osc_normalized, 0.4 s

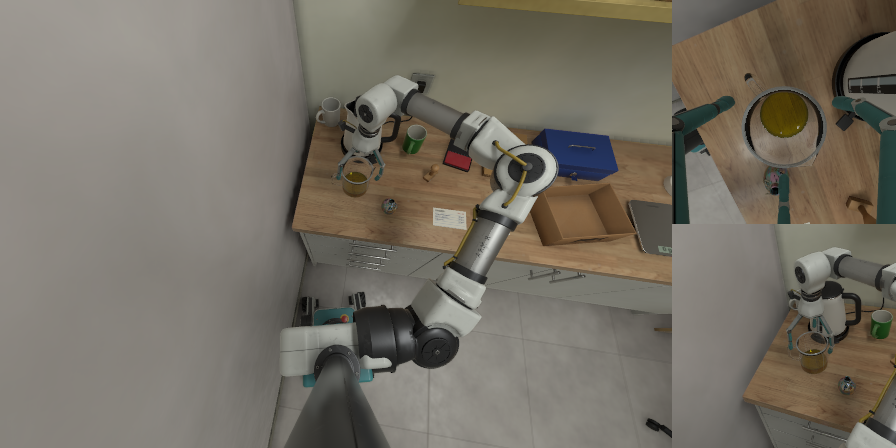R 585 -125 140, 5 7 -100, 44 -90 -4, 141, tips 0 -78 200, 66 38 200, -66 38 200. Camera 81 -11 915, 36 -2 -93, -8 -100 0

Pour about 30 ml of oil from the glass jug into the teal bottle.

[0.001, -0.005, -0.237, 0.001, 0.002, 0.010, -0.45, 0.000, 0.027, 0.000, -0.027, -0.015, 0.001, 0.027, -0.016, 0.001]
